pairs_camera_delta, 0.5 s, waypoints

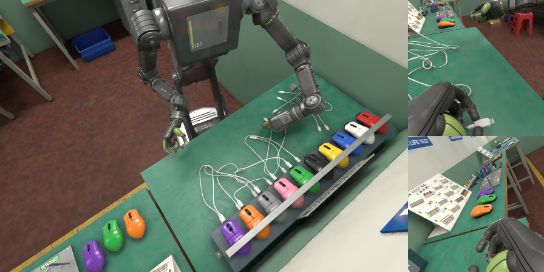R -99 65 828, 50 86 -10, -86 48 -20, 10, tips 17 29 107, 18 65 108, 6 43 74, -10 40 66, -22 39 59. L 297 -66 946, -26 7 96, 79 -55 25, 2, tips 18 -33 107, 19 -56 110, 6 -45 63, -10 -43 56, -22 -42 51. Base. Camera 855, -5 -48 -87

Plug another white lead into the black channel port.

R: position x=+0 y=+0 z=+0 grip=+1 thumb thumb_x=+0 thumb_y=-1 thumb_z=-1 index index_x=+0 index_y=+0 index_z=+0 middle middle_x=+0 middle_y=+0 middle_z=+0 ring ring_x=+0 ring_y=+0 ring_z=+0 little little_x=+0 little_y=+0 little_z=+0 | L: position x=+38 y=-4 z=-22 rotation rx=-1.9 ry=-18.0 rz=-32.5 grip=-2 thumb thumb_x=+1 thumb_y=-7 thumb_z=-5 index index_x=+1 index_y=+10 index_z=-6 middle middle_x=+0 middle_y=+0 middle_z=+0 ring ring_x=+0 ring_y=+0 ring_z=+0 little little_x=+0 little_y=+0 little_z=+0 | base forward=+0 left=+0 turn_left=+0.0
